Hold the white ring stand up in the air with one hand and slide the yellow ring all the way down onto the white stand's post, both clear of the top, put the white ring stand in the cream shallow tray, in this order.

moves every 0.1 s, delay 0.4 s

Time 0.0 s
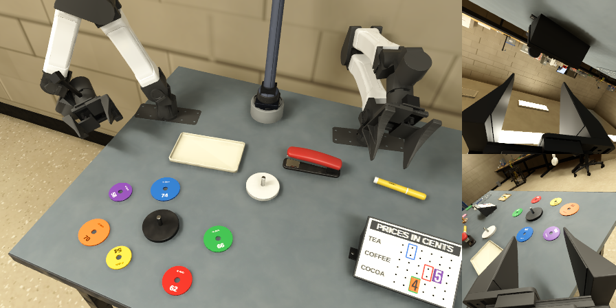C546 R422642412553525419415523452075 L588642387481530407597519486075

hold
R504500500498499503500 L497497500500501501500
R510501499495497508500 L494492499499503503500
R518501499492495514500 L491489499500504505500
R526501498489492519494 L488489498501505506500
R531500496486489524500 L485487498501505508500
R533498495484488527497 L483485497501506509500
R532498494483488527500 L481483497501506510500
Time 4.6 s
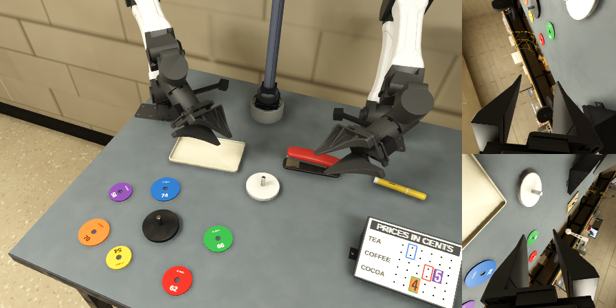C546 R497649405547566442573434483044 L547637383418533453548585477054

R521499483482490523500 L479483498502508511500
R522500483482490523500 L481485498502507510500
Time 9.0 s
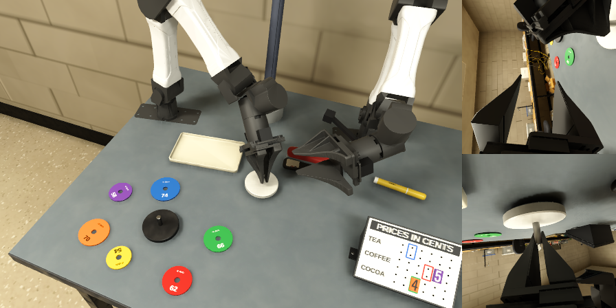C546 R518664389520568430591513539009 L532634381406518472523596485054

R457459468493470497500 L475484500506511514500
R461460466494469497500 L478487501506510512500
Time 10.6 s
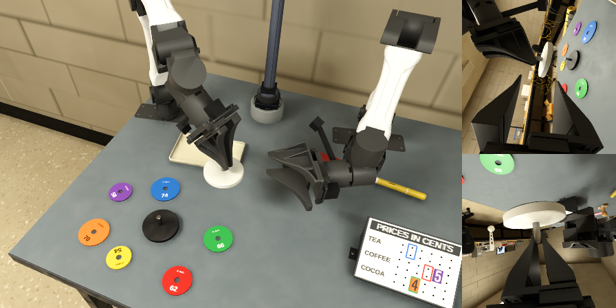C546 R498634372555568451562506578009 L519633380401501489501600501054

L460511490492498504496
L461512491494498502500
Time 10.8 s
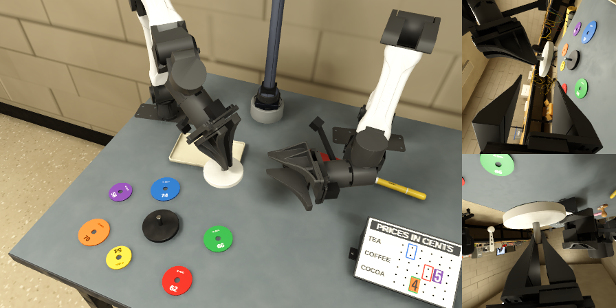C546 R498634372555568451562506578009 L519633380401501489501600501045

L465510494497499500500
L473506495
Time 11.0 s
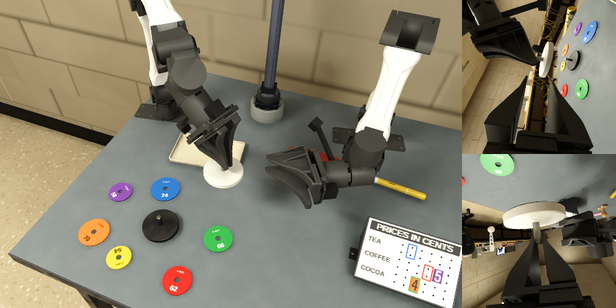C546 R498634372555568451562506578009 L518633379401500489500600500035

L480503496498499500500
hold
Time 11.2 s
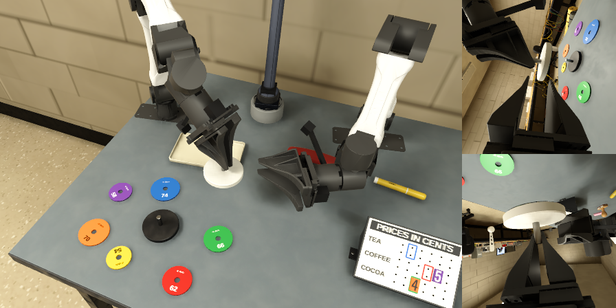C546 R498634372555568451562506578009 L513635379401499489499600499031

hold
hold
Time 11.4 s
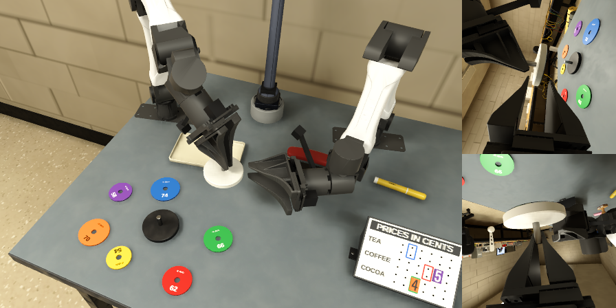C546 R498634372555568451562506578009 L508637378401499490499600498031

hold
L495503497500499500469
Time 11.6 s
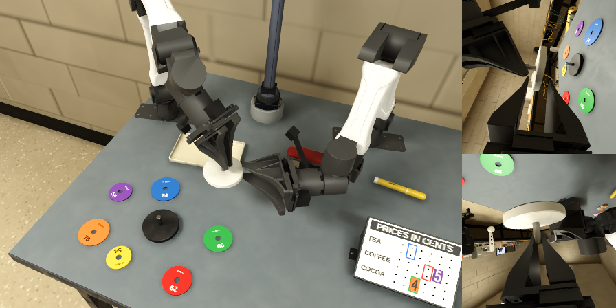C546 R498634372555568451562506578009 L505637378401498490498600496031

hold
hold
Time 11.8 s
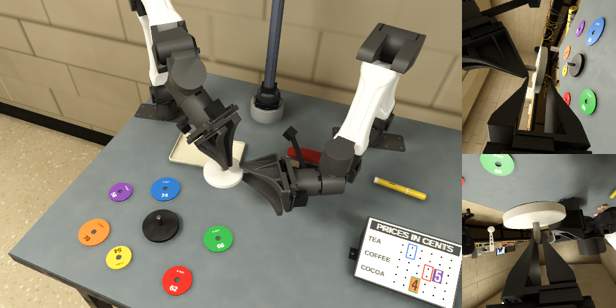C546 R498634372555568451562506578009 L504637378401498490499600497031

hold
hold
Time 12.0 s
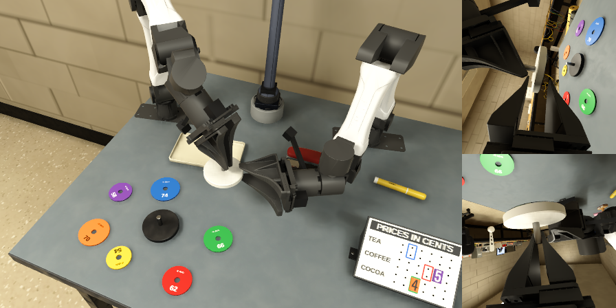C546 R498634372555568451562506578009 L504637378401498489499600497029

hold
R508478487492497496500 L495494497497500502500
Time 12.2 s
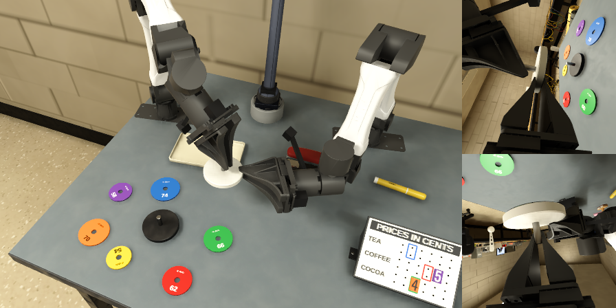C546 R498634372555568451562506578009 L504637378401498489498600497012

R507487491495498498500 L494484497494500505500
R505494494498498499500 L494477497491500507500
R504499497500498499524 L494471496490499509500
R503501499501498500500 L494470496
R501500502502498500516 L494470496489499509500
R496489509
R488476514501497500510
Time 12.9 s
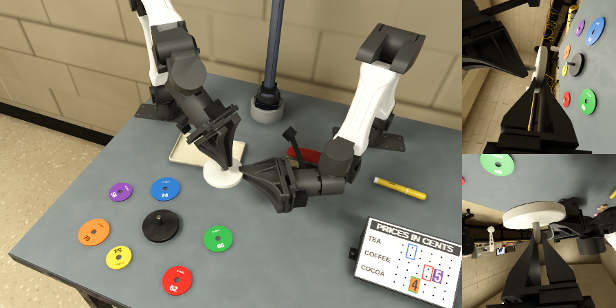C546 R498634372555568451562506578009 L504637378401498489498600496012

R476469512499497500500 L495470497
R462467505497498499505
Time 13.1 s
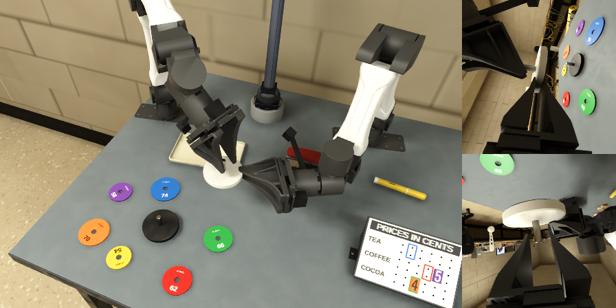C546 R498634372555568451562506578033 L504637378401498489498600496012

R451484493498501499500 L495470497490500509500
R446507481500504500506
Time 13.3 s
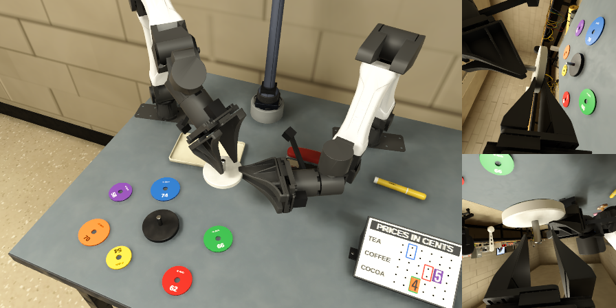C546 R498634372555568452562506578039 L504637378401498489498600496012

R443525471502504500500
R440536464502503501506
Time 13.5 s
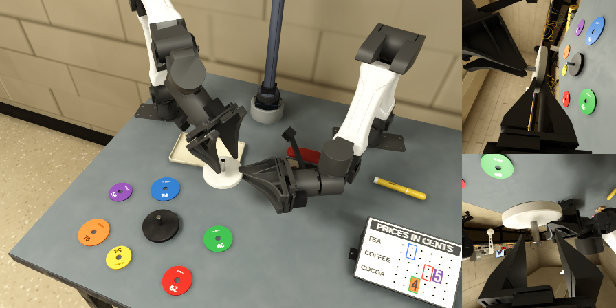C546 R496633374555570454561504579054 L504637378401498489498600496012

R437544459503503501500
R434544455501502501509
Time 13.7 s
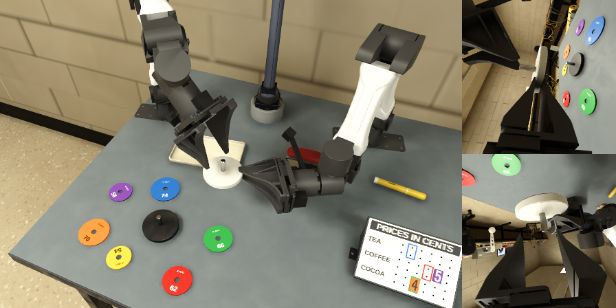C546 R489629373554568450563506577060 L504637378401498489498600496012

R434538453498500501500
R435532450495499501500
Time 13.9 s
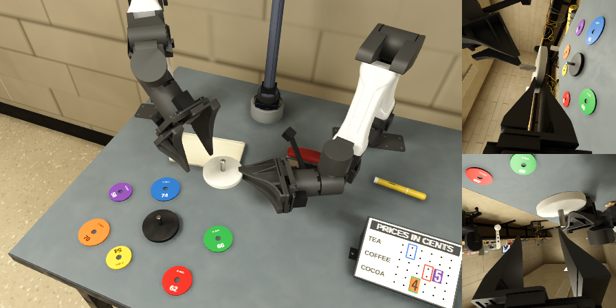C546 R481631369551569449566506575066 L504637378401498489498600496012

R436532450494498501500
R438536455494499501500
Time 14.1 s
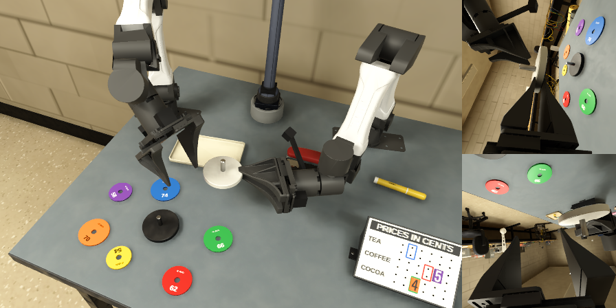C546 R471638365549572450569503572075 L504637378401498489498600496012

R445541464496499501500
R455542474497499500500
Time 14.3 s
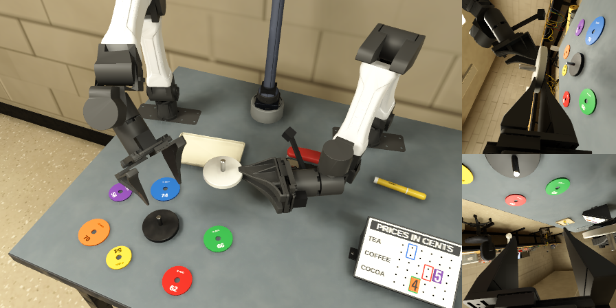C546 R464644361547573451571502571075 L504637378401498489498600496012

R469534482498499500500
R482522487498498499500
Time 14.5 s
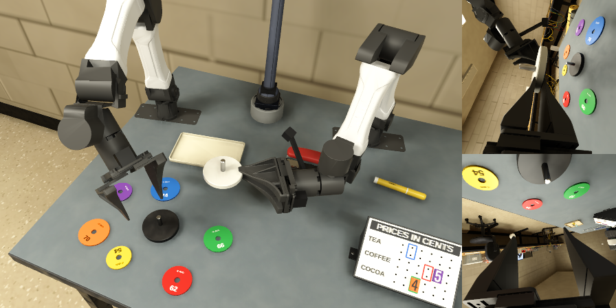C546 R453649354546573449572503569075 L504637378401498489498600496012

R491509488
R496501489
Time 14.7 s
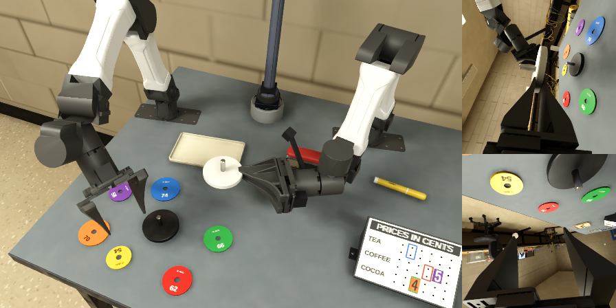C546 R447653350545573449573504569075 L504637378401498489498600496012

hold
hold
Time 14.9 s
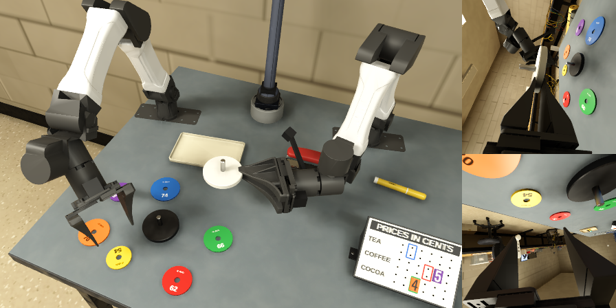C546 R440661349544574450573502568075 L504637378401498489498600496012

R504513489498500498500
R509527487498501497500
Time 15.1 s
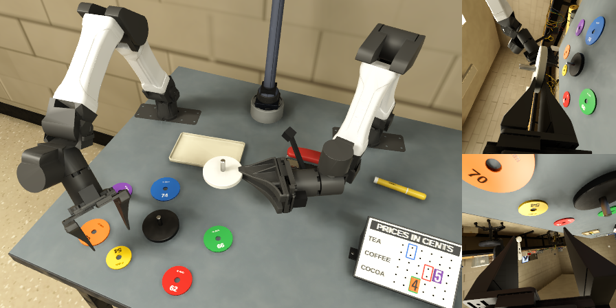C546 R439663349544575450573502568075 L504637378401498489498600496012

R512539486499501496500
R513549489
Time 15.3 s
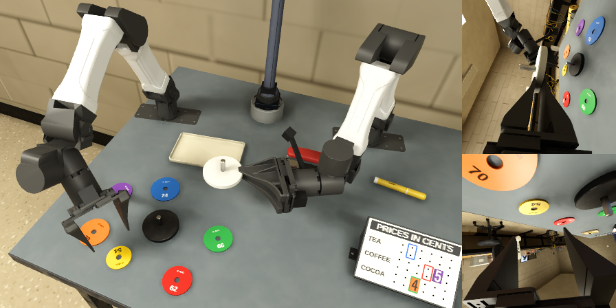C546 R439663348545574450573502568075 L504637378401498489498600496012

R513550496
R510543499503500496500
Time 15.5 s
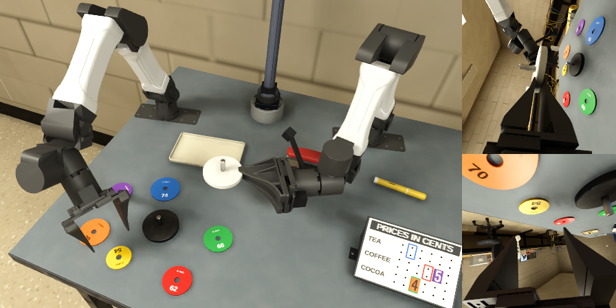C546 R439662348545574449573503569075 L504637378401498489498600496012

R506530500
R503520499501499498500
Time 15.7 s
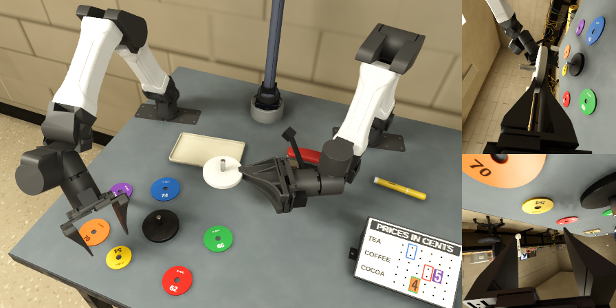C546 R439664345545573448573504568075 L504637378401498489498600496012

R503516500
hold
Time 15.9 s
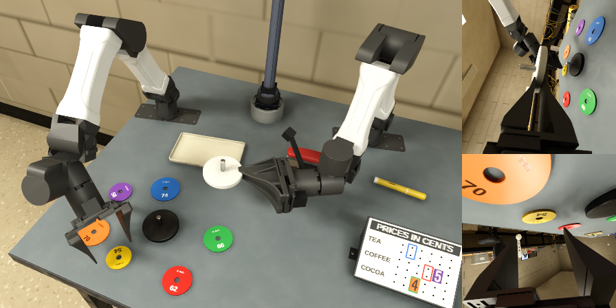C546 R441672345546573449573502568075 L504637378401498489498600496012

R504516503502499498500
hold
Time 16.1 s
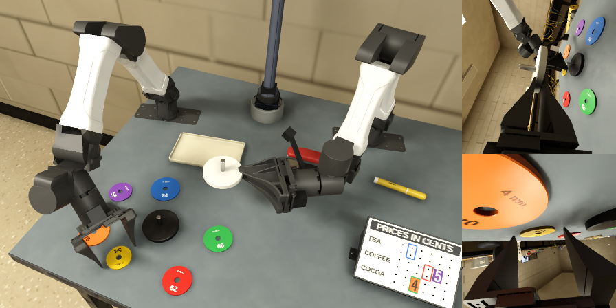C546 R441675345546573449574501568075 L504637378401498489498600496012

hold
R504515503502499498474
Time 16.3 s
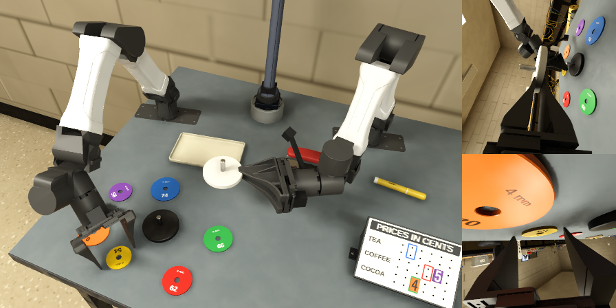C546 R441675344546573449574502568075 L504637378401498489498600496012

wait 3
R504515504503499498493
hold
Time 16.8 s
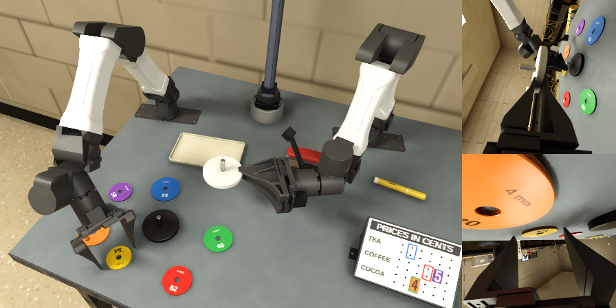C546 R441675344546572448574502568061 L504637378401498489498600496012

R504515504503499498504
hold
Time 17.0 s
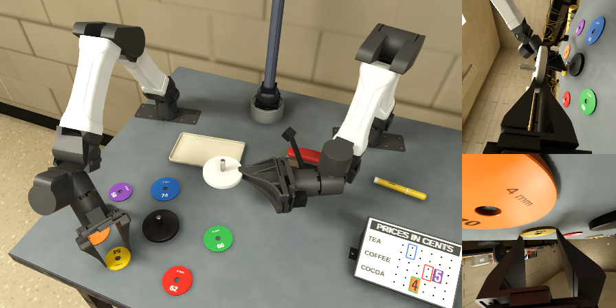C546 R441675344546572448573502568053 L504637378401498489498600496012

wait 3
R505493504503500499500
R507472504502501500500
R513453510
R520436516502500501500
R529426524501499501500
R535423529500498501500
R540430535501498501500
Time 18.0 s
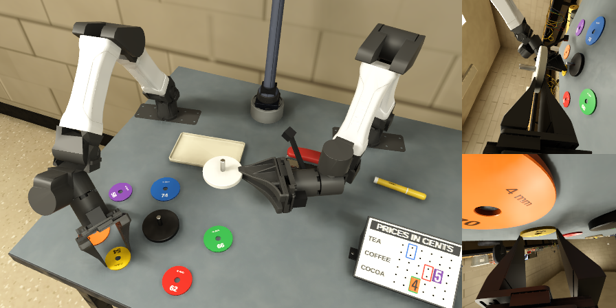C546 R442675345546573450573500568053 L504637378401498489498600496012

R544440541503498501500
R546449545504498501500
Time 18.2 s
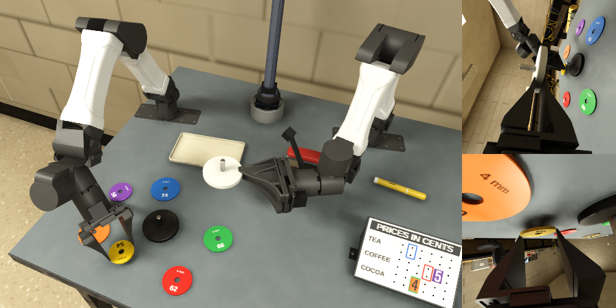C546 R444670347547574451573499568053 L504637378401498489498600496012

R548453547505498502500
R549450545503498502500
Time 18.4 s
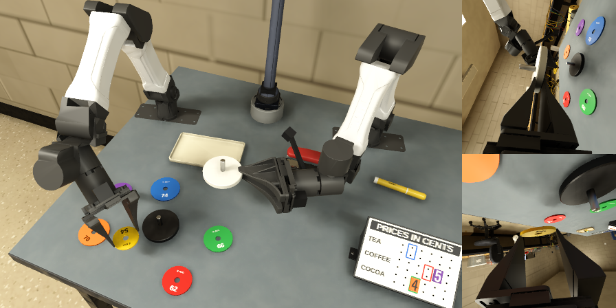C546 R448659349547573450572501570053 L504637378401498489498600496012

R549444541501499502500
R548442538500499502500
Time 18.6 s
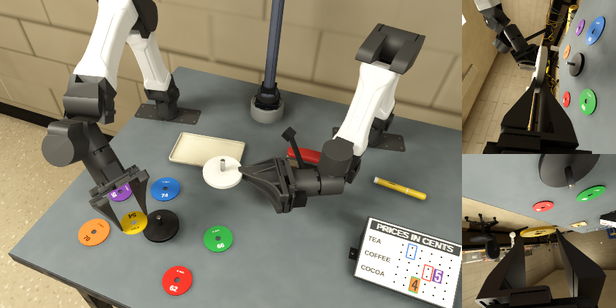C546 R456648354548572450570503571053 L504637378401498489498600496012

R547441536499500502500
R550442530497501501500
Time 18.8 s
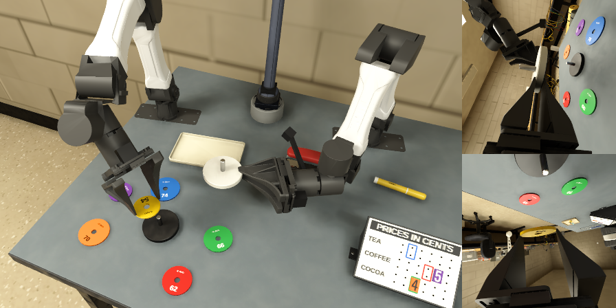C546 R463642359549572451568503573053 L504637378401498489498600496012

R553447523496501501500
R557463513496501500500
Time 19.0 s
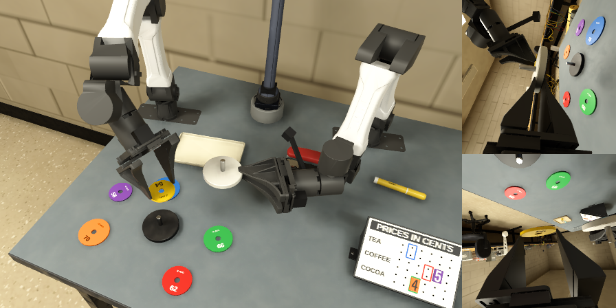C546 R470636364550572453566504575053 L504637378401498489498600496012

R557482504497501500500
R543500503498501500500
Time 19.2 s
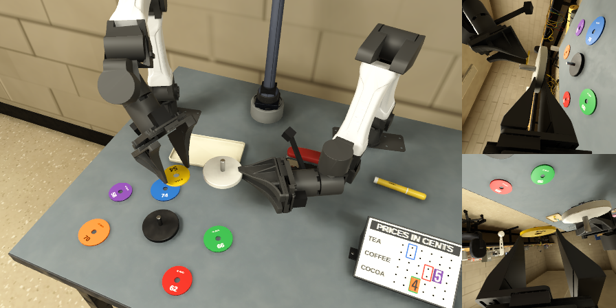C546 R477628368551572453564505577053 L504637378401498489498600496012

R526512503499501500500
R511516501500502500500
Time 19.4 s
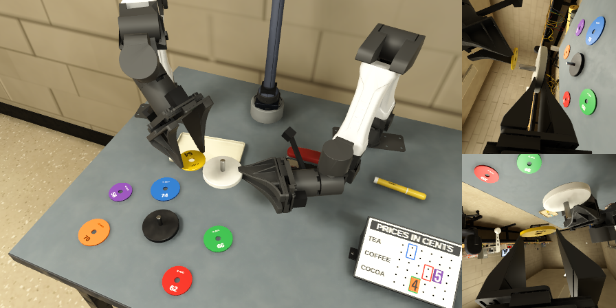C546 R483623370552571452563507577053 L504637378401498489498600496012

R502518502
R498514503
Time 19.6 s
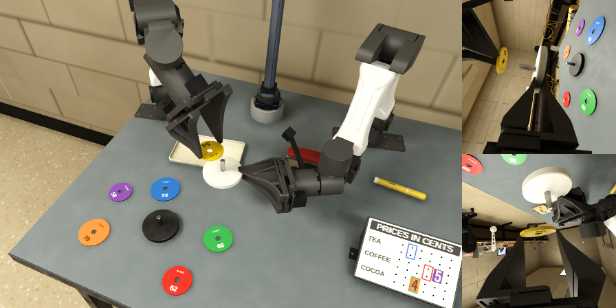C546 R492620373553570453561507579053 L504637378401498489498600496012

hold
R499499499498502500500
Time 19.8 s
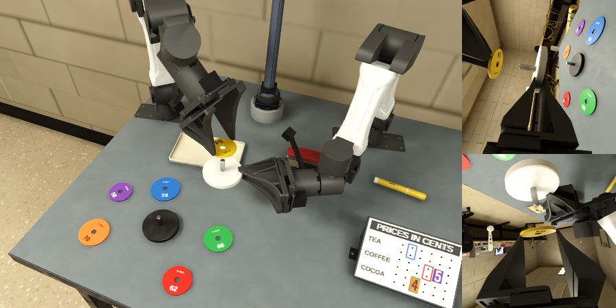C546 R496621373554570452561507579053 L504637378401498489498600496012

hold
hold
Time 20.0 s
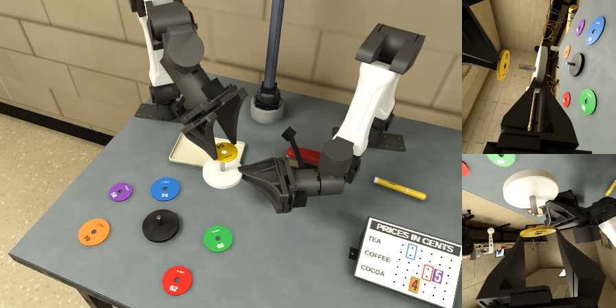C546 R496625374553571454561506579053 L504637378401498489498600496012

R498499499497499501500
R497502499495497503500
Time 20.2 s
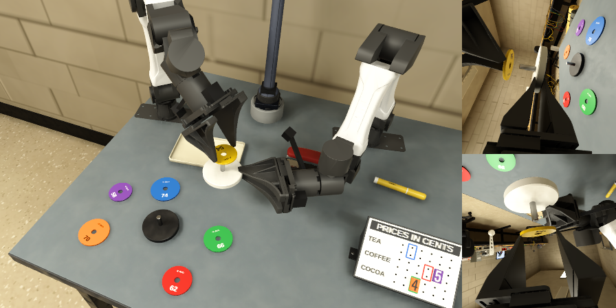C546 R496626374553572454561505579053 L504637378401498489498600496012

R497504499495496503500
R497507499495496504500
R497505499
R498502498
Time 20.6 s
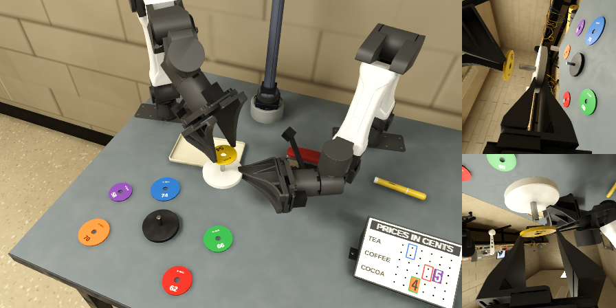C546 R496626374552572454561506579053 L504637378401498489498600496012

R498499498
R498497498496499501500
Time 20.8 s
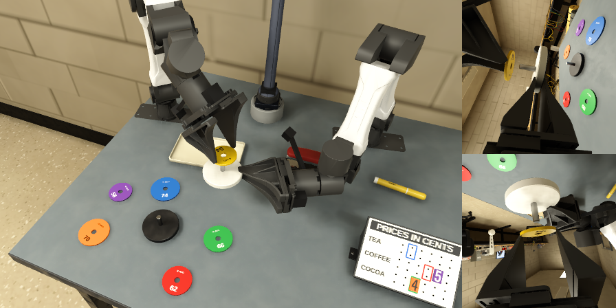C546 R496627374552572454560507579053 L504637378401498489498600496012

hold
hold
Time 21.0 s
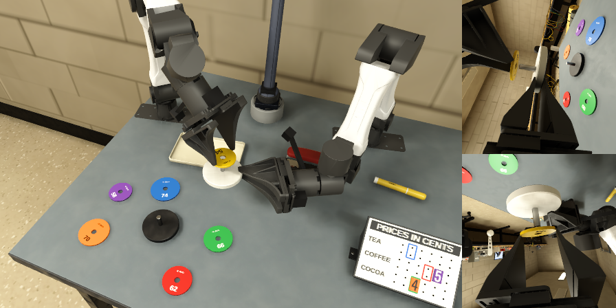C546 R496628374552573455559508580053 L504637378401498489498600496012

R499498500498501499500
R500499501499503498500
